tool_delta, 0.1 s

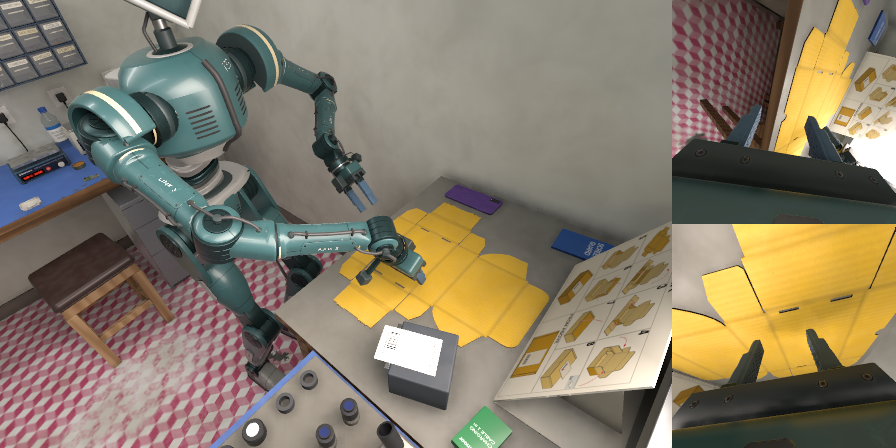R 90 682 595, 31 90 30, -70 0 71, 60. L 8 673 863, 51 69 -52, 48 -73 -49, 61. Base. Camera 729, -8 65 76, 99 12 0

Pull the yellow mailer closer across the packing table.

R509501518500500500499 L499499498500501499486 B500500500
